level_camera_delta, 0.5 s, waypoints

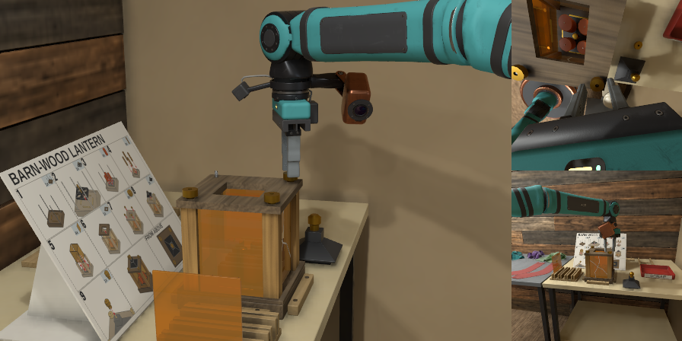R 56 304 1233, 0 100 0, -13 0 99, 38. Camera 518, 0 24 97, 100 2 0

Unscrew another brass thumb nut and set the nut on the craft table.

R500511500500500500475
